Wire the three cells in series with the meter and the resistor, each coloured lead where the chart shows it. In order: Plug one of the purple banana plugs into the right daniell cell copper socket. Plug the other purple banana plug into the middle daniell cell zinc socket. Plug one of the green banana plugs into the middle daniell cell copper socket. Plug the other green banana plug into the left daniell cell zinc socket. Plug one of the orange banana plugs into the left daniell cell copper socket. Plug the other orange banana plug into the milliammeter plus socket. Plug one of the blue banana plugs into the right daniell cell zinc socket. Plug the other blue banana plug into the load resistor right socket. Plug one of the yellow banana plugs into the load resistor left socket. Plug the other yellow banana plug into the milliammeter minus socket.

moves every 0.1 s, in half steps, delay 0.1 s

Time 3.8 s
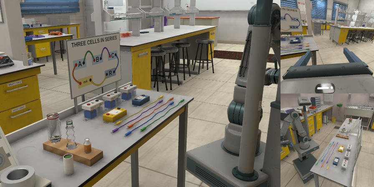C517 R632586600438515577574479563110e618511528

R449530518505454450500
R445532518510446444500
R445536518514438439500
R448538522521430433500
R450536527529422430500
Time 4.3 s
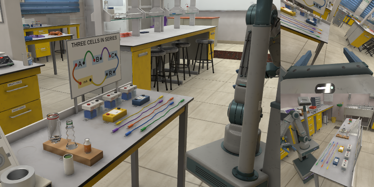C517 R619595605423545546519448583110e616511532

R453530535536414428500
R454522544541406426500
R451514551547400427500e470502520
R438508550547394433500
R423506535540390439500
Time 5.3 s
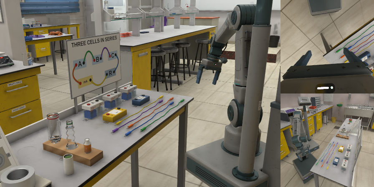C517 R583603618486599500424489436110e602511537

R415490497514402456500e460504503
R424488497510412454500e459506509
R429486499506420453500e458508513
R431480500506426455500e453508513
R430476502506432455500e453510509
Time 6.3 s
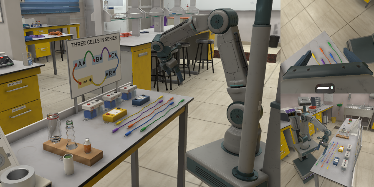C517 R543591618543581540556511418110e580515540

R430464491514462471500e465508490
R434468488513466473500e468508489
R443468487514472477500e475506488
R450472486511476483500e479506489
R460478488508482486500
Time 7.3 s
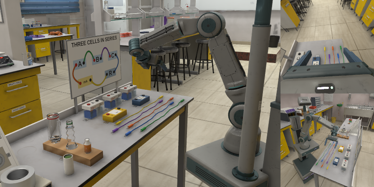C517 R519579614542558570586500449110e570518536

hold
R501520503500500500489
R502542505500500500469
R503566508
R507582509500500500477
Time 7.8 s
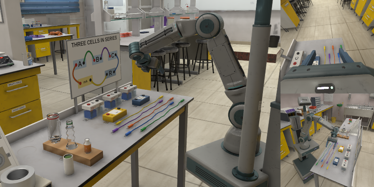C517 R520587614542558570586500448079e568519537

R507594509
R507598509500500500482
R505592509
R505582509499500502488
R504568506
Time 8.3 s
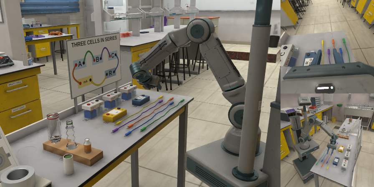C517 R521610617542558570586500448026e559525542

R504554506500500500496
R503538503
R501522503
R500512500
R500508500
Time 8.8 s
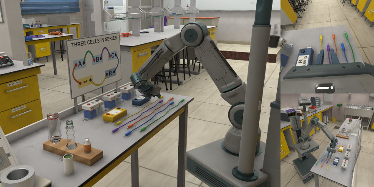C517 R522620618542558570586500448022e555528544

hold
hold
R502500501
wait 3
R512512513
R521524528499500502500
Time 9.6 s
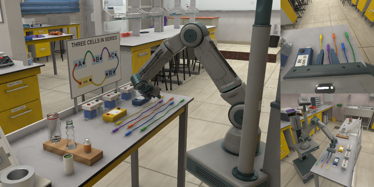C517 R522620618542558570586500448022e555528545

R527534535
R524532531
R517530522
R507524514
R502514505
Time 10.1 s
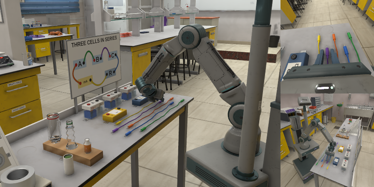C517 R528628625542558570586500448022e553531549

hold
R502504501498500499478
hold
hold
hold
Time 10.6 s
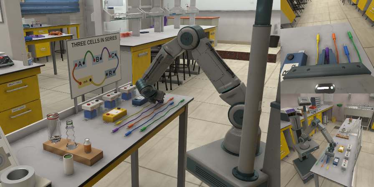C517 R528629625543558569585499448011e553531550

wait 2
R509488510501500507500
R520470519505502513500
R534450527509504521500
R540440529509504525500
R548434535511508537500
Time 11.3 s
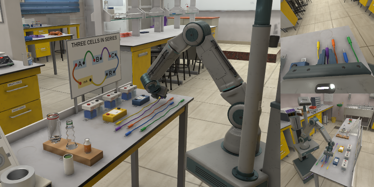C517 R534621630536560571583513447011e562525547

R556428542513512547500
R559426546513514557500
R558428548511516563500
R539434542507518568500
R512444535502520570500
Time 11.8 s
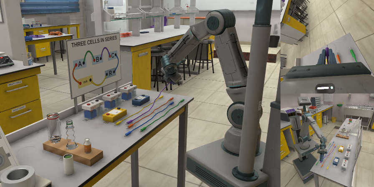C517 R548603641513566574557556440011e584514540

R478454523497522570500
R447464513493524571500
R417474503485526569500
R398482495481526568500
R387490490477526562500
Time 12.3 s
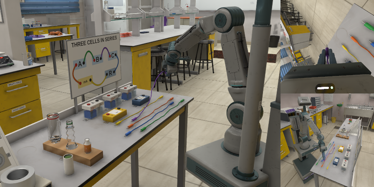C517 R533594644486572568499569428011e587514540

R382494486475526555500
R381498486473526550500
R381500484470526546500
R384504483467526543500
R386506483466526540500
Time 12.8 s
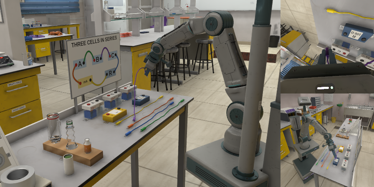C517 R502593641469577555455539420011e578519548

R393512486468526535500
R407516490470524531500
R429524495473520524500
R449528498478516517500
R471528503487510512500
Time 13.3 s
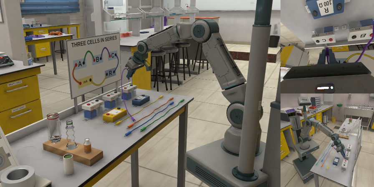C517 R480598639460581542433505426011e567527557

R488522504493506506500
R498514504497502503500
R499508502
hold
hold
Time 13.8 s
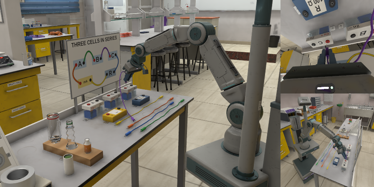C517 R478602639458581541431500428011e566528559

R500500500
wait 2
R496508498
R493516497
R494516498
R499512497
R501508498
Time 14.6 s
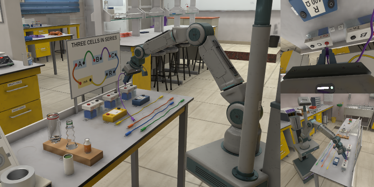C517 R477605639458581541431501428011e565529560

R500510500
R500510500
R500508500
R500506500
hold
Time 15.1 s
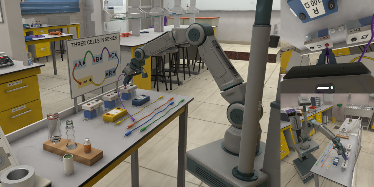C517 R477607639458581541431501428011e564530560

hold
R500516500
R500526500
R500532500
R500532500
R500536500
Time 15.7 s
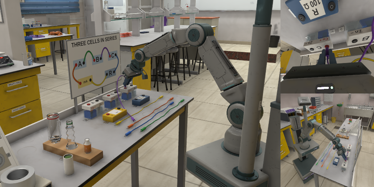C517 R477608639457580542431501428011e564530560

R500536500
R500528500
R500522500
R500512500
R500500500
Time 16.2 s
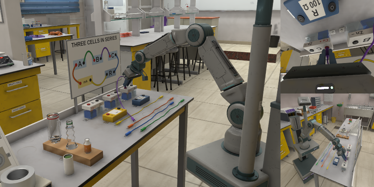C517 R477609639457580542431501428011e564530560

R501496498
hold
hold
R501496498500500500511
hold
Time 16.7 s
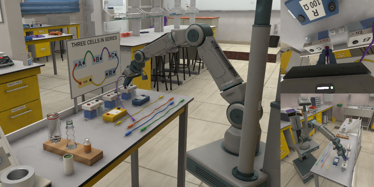C517 R477609639458581541431501428021e564530560

hold
hold
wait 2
R504490495497500501500
R512474487497500503500
R518458473489500511500
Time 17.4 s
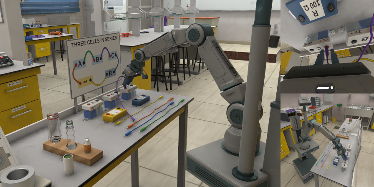C517 R478607638457581540431499428022e565529560

R517450449476498522500
R513456432458498528500
R506470418443496528500
R499484413434494523500
R497490412429492514500
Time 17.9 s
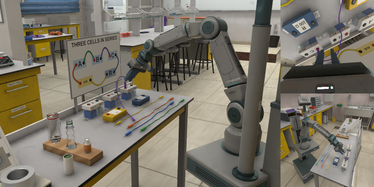C517 R481598620440579508436458435022e581524563

R499494413428492503500
R503504415427492489500
R507514414430490476500
R507522414435488465500
R509530419443490455500
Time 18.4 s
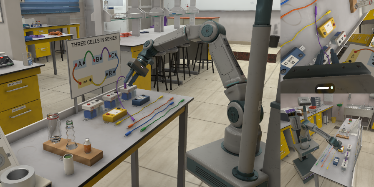C517 R481599598451575456432435466022e578531572

R512536423450490447500
R514542424462488441500
R514548428470488436500
R514550434481488436500
R516550446490488440500
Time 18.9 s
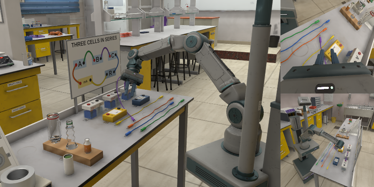C517 R485610579495570429408469476022e560544576

R514550456498490452500
R510550470503492462500
R508542482502494475500
R506530490502496486500
R504518495500498494500
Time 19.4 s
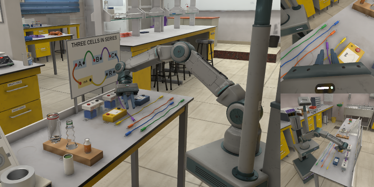C517 R487621572522568430405499469022e548553574

R503510499502498496500
R500506500
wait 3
R500500500
hold
hold
R504508480500502500500
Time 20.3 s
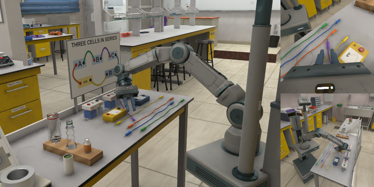C517 R488622571523568430405500469022e547553574

R509516463
R510520454
R510524459
R507524473
R503522486
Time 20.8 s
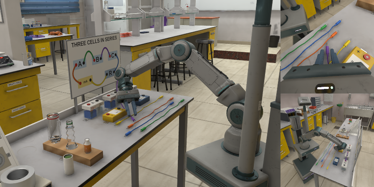C517 R490627562523568430405501469022e549549571

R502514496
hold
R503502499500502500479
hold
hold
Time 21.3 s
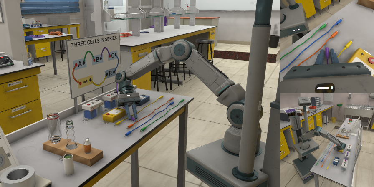C517 R490629561522568430405500470010e549549571

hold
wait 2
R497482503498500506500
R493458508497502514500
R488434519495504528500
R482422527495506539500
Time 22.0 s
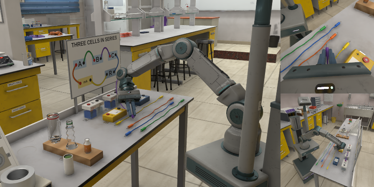C517 R489624562517568429404494471010e551548571

R474422543499508556500
R467426554505510567500
R466434562516510571500
R465440564526510569500
R466450566538510565500
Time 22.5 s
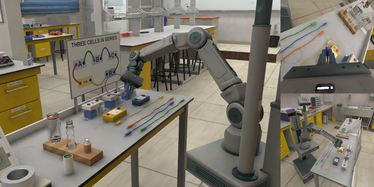C517 R480604577469570435423442474010e570534572

R467458569547510560500
R469464570555508551500
R470470572561508542500
R472478573567508532500
R474486574571510521500
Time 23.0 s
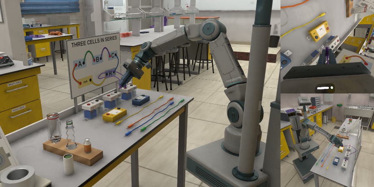C517 R473595595435572475449434445010e581525565

R477494573574508509500
R479500573574508498500
R481508568569506489500
R481514557561506484500
R484524545547506480500
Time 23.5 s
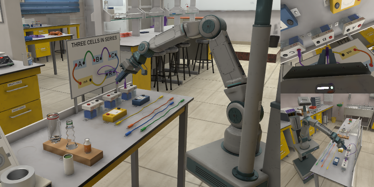C517 R467596613436573524445478419010e574522554

R486532533535506482500
R489532521522504488500
R494526510512502492500
R498516504
R497510501
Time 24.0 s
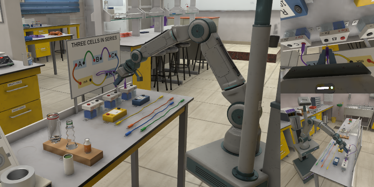C517 R465602618445574539442499419010e564525549

hold
R500502500
hold
hold
hold
R500500500505500504500
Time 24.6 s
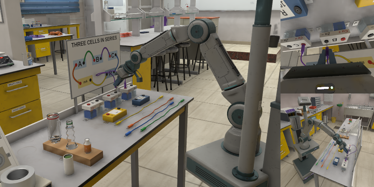C517 R465603618445574539442499419010e564525549

R500500500508500507500
R500500500511500511500
R499498502512500513500
R500498500510500513500
R501498498509500510500
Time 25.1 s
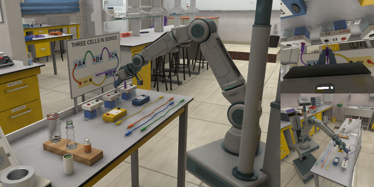C517 R465603619439565544442501419010e564524547

R500500500508500507500
R501500503507500505500
hold
hold
hold
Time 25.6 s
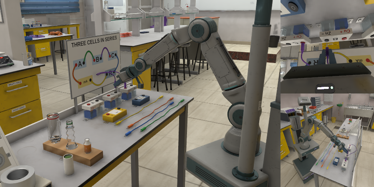C517 R465603619436560548442502419010e564523545

hold
hold
hold
hold
R498504499
R497510501
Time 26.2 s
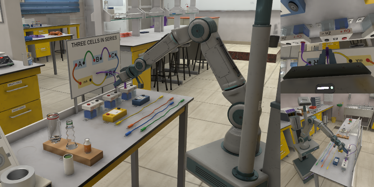C517 R465603619436560548442502419010e564523545

R497512501
R500510500
R502510501
R500512500
R500520500
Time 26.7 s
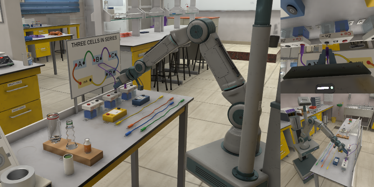C517 R465606619436560548442502419010e562524546

R500528500
R500534500
R500532500
R500536500
R500538500
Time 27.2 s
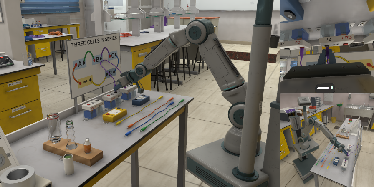C517 R465609619434558549442502419010e560525547

R500526500
R500522500
R500510500
R500498500
R500496500
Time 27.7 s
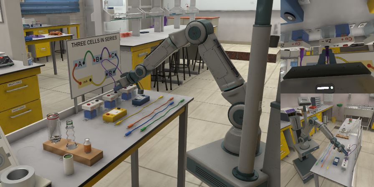C517 R465609619435559548442502419010e561525547

hold
hold
hold
R500496500500500500511
hold
hold
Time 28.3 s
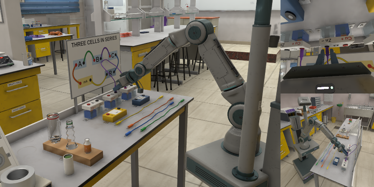C517 R465609619436560548442502419021e561525547

R502502501500500500500
hold
hold
R507492494503500499500
R521478485505500498500
R536468480513496490500
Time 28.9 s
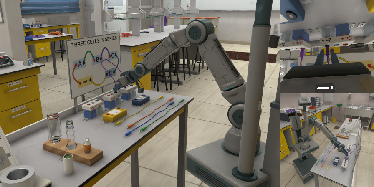C517 R466608618436560548442503419021e563524544

R554468483524494478500
R565472490532494470500
R570476494537492463500
R573484502539492458500
R576490505539490451500
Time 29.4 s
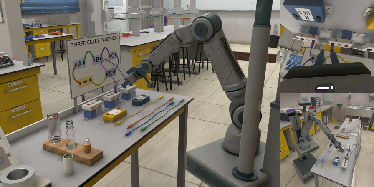C517 R481601615447561559452536420021e563519523

R582492506541490443500
R589492510538490438500
R588494506534488432500
R592502508529488430500
R592508508523490427500
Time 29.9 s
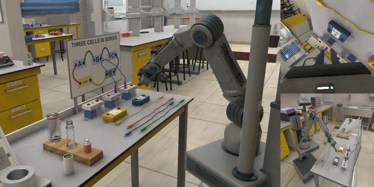C517 R503599616472561574491576435021e559522505

R591512505517490427500
R593516506511488425500
R594522504505488424500
R594528504500490426500
R592532503494490426500
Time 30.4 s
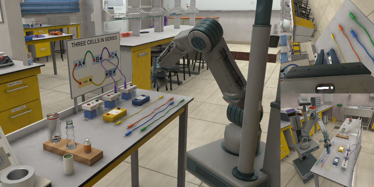C517 R527603617504560580549569446021e557524501

R592536503488488428500
R585540503484488433500
R576542503481490440500
R561544504480494449500
R545546506482496460500
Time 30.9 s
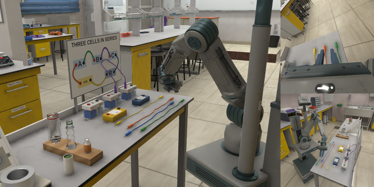C517 R549613618532560574582521447021e553525509

R527542507487496473500
R513532505491496485500
R504520502494498493500
R501510503
hold
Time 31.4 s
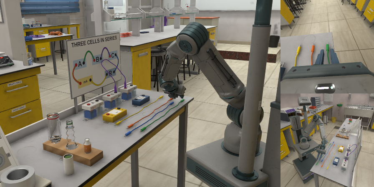C517 R554621619541560569586501449021e548529514

R500502500500500500500
hold
R500500500
hold
hold
R511510515500502500500
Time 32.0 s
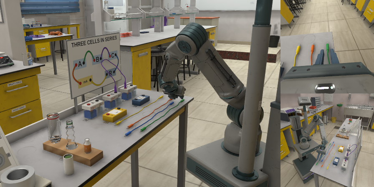C517 R554622619541560569586500449021e547529514

R520520530
R524526536501502498500
R519526532
R513526521
R506522511
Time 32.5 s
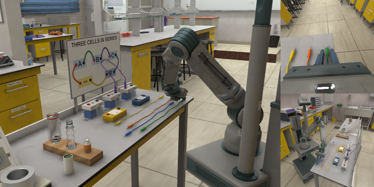C517 R559628627542559569585500447021e540535520

R501512503
hold
hold
R500502500499500502479
hold
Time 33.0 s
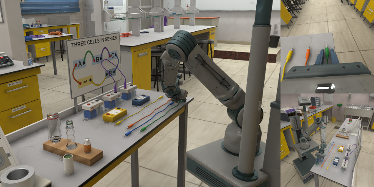C517 R559629627543559569585500447011e539536520

hold
hold
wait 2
R491482501502500505500
R481462499505502513500
R470442494508504523500
